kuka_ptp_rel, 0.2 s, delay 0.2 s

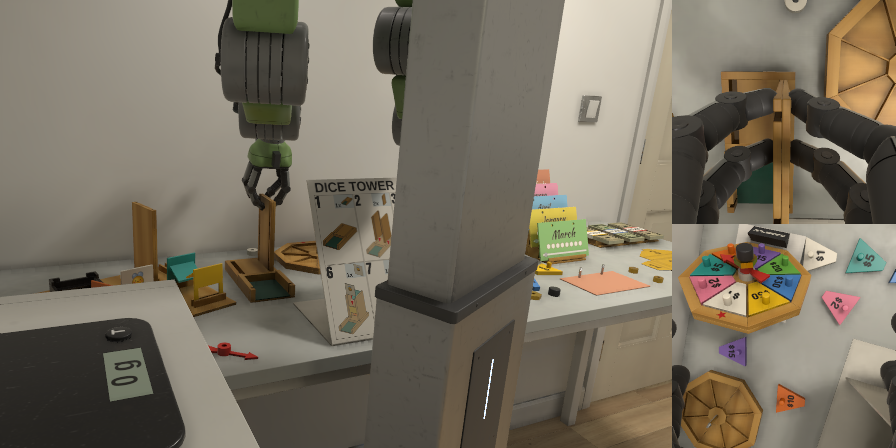R joints 74 -44 74 99 125 141 -117, 174 -531 314, 9 -33 -94, -97 18 -16, 126, tips 18 -74 147, 18 74 147, -18 74 147, -18 -74 147. L joints -48 6 49 43 142 104 -102, 462 -188 169, 22 -10 -97, -45 -89 -1, 3, tips 18 8 146, 18 -11 145, -18 -10 146, -18 9 145. Torso joints 848. Base. Camera -418 687 460, 59 -77 -26, -78 -62 6

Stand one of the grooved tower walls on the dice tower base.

L: PTP_REL {A1 0.10, A2 0.16, A3 -0.77, A4 -0.11, A5 0.47, A6 -0.96, A7 0.42}
L: GRIP(0.0)
